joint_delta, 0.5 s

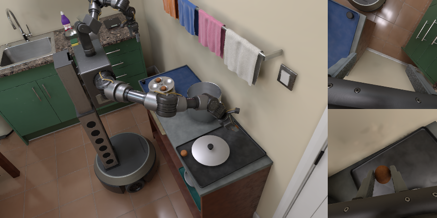R joints 97 58 -121 66 -38 -3 -60, 668 -620 92, 54 -17 -83, -30 -96 0, 34. L joints 146 51 -128 122 -80 33 163, 411 372 308, 0 0 -100, -16 99 0, 110. Torso joints 667. Base. Camera 46 -1363 1184, 20 69 -69, 91 -39 -12

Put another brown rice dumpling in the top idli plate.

R512513502530487486505499 L500500500501500500500500 B500500500
